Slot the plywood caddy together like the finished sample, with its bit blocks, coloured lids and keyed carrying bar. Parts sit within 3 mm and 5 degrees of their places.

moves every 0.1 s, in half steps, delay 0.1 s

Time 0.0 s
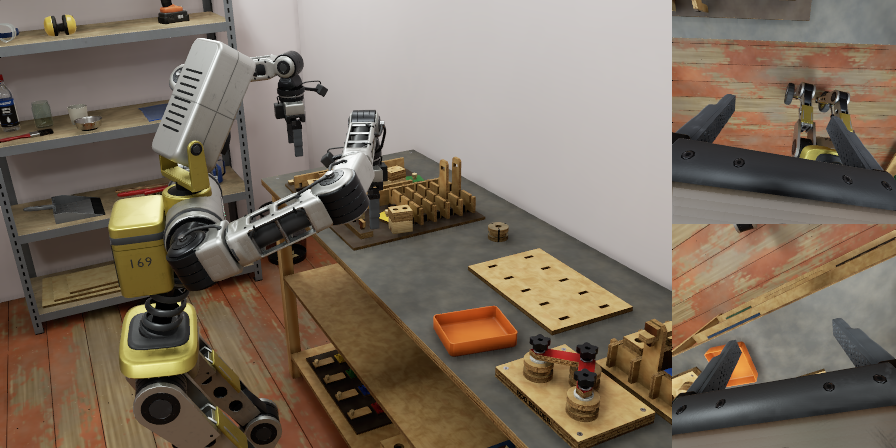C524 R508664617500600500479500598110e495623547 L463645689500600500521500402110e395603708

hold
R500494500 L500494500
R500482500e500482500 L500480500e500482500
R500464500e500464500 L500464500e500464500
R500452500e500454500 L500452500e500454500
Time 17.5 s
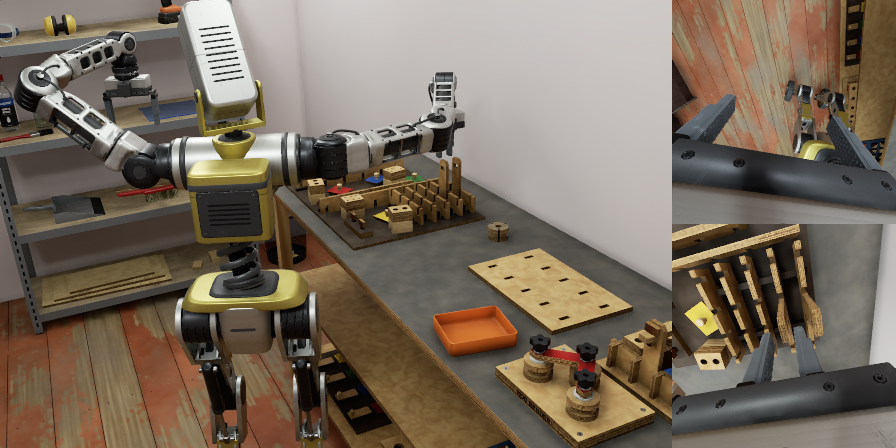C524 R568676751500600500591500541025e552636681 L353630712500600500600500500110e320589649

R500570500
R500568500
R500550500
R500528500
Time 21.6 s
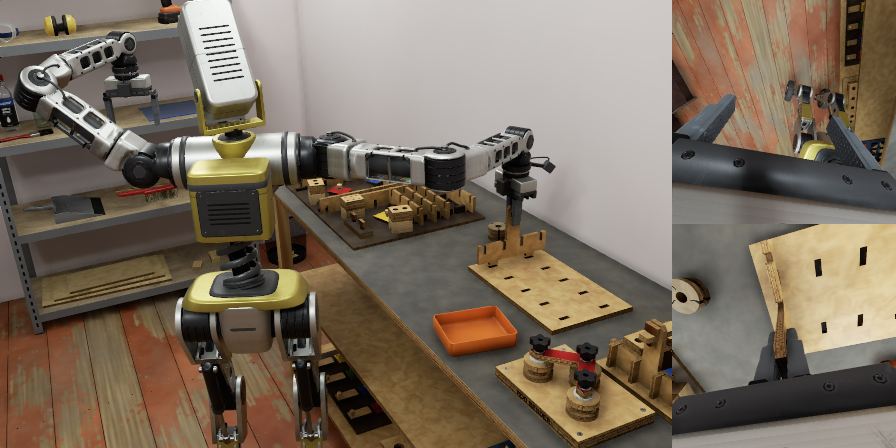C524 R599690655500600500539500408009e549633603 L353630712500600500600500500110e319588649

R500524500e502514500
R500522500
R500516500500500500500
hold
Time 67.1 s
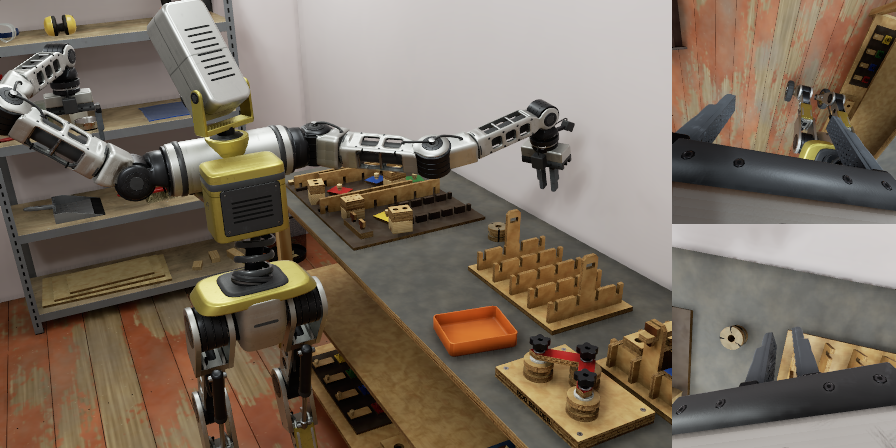C524 R625675676520595522574501432021e547638643 L327630675500600500591500541110e321588603

B549500500
B557500500
B560500501
B559500501
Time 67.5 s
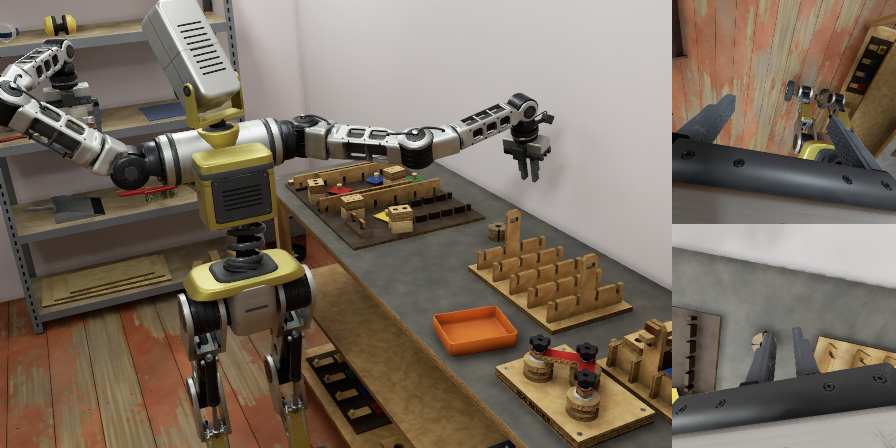C524 R618675693520595522574500432021e539638660 L319630692500600500591500541110e313588621

B553500500
B544500500
B532500500
B517500500
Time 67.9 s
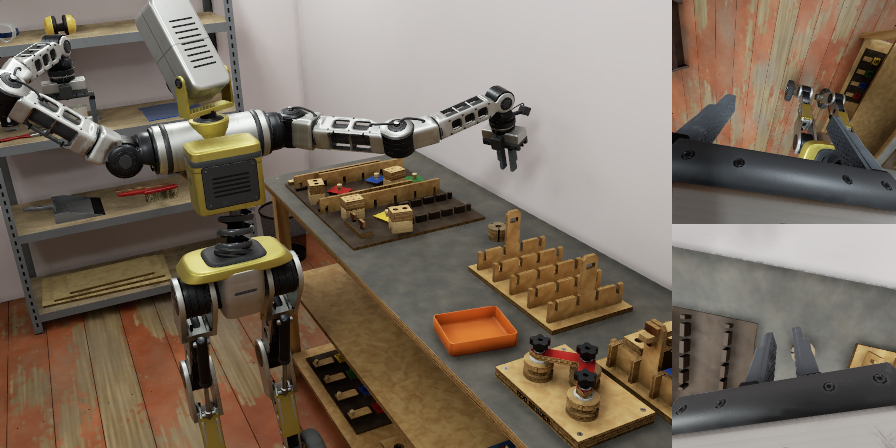C524 R607675716520596522574500433021e530638682 L309630715500600500591500541110e304588642

hold
hold
hold
hold
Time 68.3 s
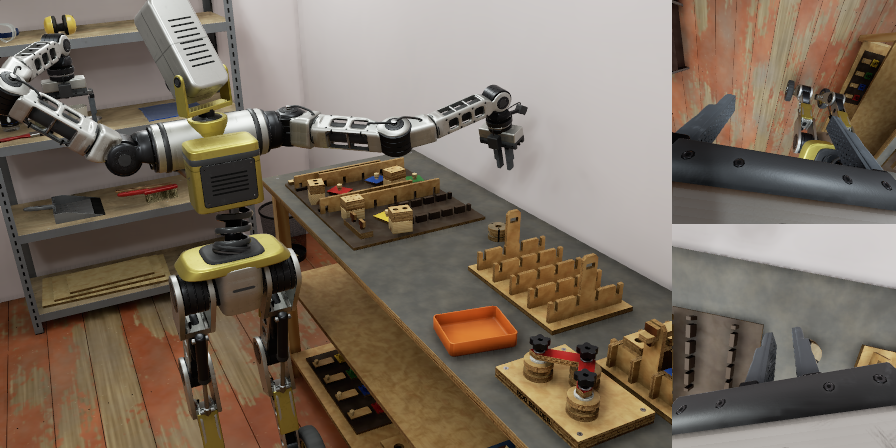C524 R607675718520595522574500432021e528638686 L308630716500600500591500541110e302588646

hold
hold
L500500500
hold
hold
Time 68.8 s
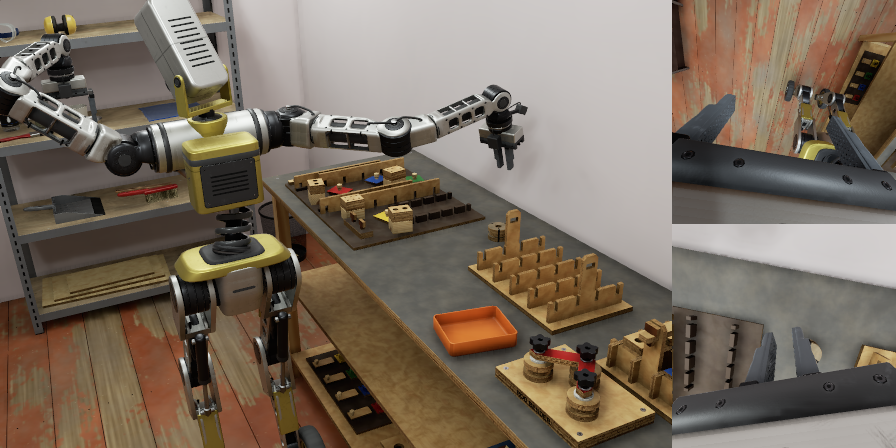C524 R606675718520595522574500432021e528638685 L308630716500600500591500541110e302588646

hold
R487502513500502500504
R470506530498504502500
R449510549496506504500
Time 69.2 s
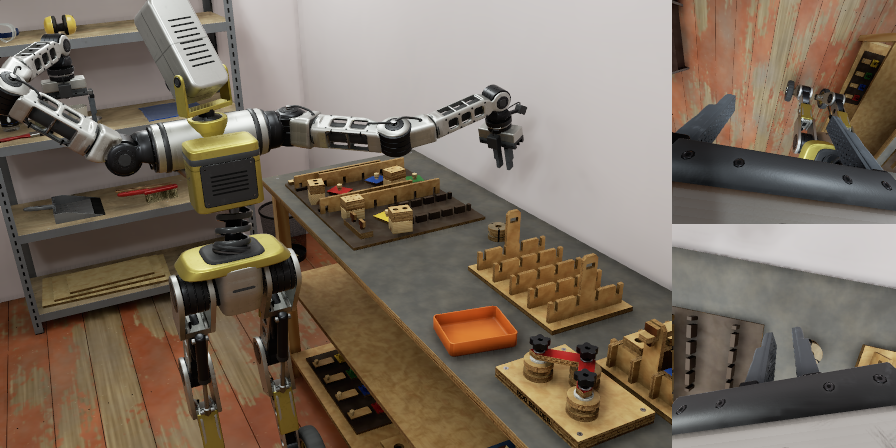C524 R606675719520595522573500432025e528639685 L308630717500600500591500541110e302588646

R434514567496506504500
R424516576496508506500e493524490
R420516580496510506500e498524502
R419516582496510506500
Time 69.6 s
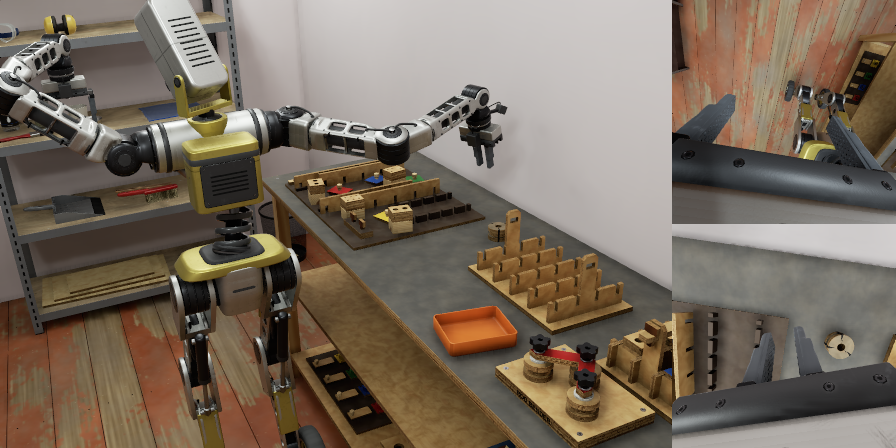C524 R592678732519597518570500429025e526643681 L308630717500600500591500541110e302588646

R417516582496508506500
R416516580496508508500
R414514577496510508500e510508531
R410514575498510506500e510514535
